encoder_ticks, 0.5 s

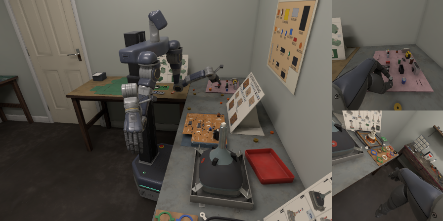R joints 96 37 -18 111 23 -109 -2, 201 -601 918, 0 0 -100, 50 -86 0, 96, tips 15 -12 123, 21 106 124, 4 106 125, -13 107 122, -28 104 102. L joints 87 24 -80 113 -28 -100 111, 396 477 838, 49 32 -81, 42 -90 -10, 1, tips 15 -35 124, 16 -59 125, 7 -44 67, -10 -42 59, -22 -40 53. Torso joints 497. Base. Camera 607 -1210 1443, -36 81 -46, 93 37 -6
3139,2474,1838,3316,2310,810,2020,96,15,-12,123,21,106,124,4,106,125,-13,107,122,-28,104,102,3042,2326,1136,3336,1727,915,3315,1,15,-35,124,16,-59,125,7,-44,67,-10,-42,59,-22,-40,53,497,0,0,2048

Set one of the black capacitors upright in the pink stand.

3139,2473,1838,3316,2309,811,2020,96,15,-12,123,21,106,124,4,106,125,-13,107,122,-28,104,102,3010,2410,1195,3315,1793,843,3337,0,16,-41,122,17,-54,124,7,-44,67,-10,-42,59,-22,-40,54,497,0,0,2048
